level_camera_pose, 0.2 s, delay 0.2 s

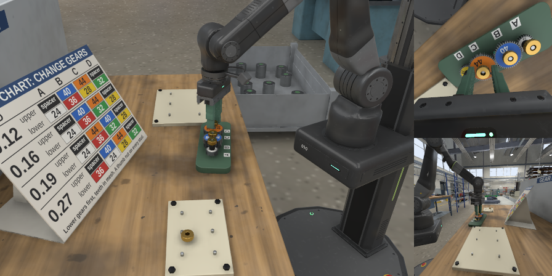R 21 459 879, 0 100 0, -46 0 -89, 29. Camera 529, 0 50 86, 100 0 0
R505615470500600500454500411029

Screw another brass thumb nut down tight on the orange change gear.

R505615470500600500545500411029
